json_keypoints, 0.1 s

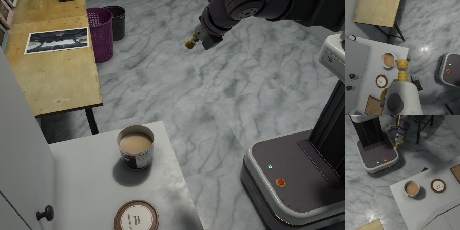R 719 42 351, 32 -54 -77, -90 -44 -7, 40. Camera 935 620 709, -20 -69 -70, -96 29 0
{"arm": {"points": [680.7, 107.4, 443.8, 746.4, 55.1, 353.0, 692.5, 29.0, 348.9]}}

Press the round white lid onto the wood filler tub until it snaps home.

{"arm": {"points": [689.9, 110.2, 440.9, 763.5, 77.7, 347.0, 712.7, 47.6, 336.7]}}
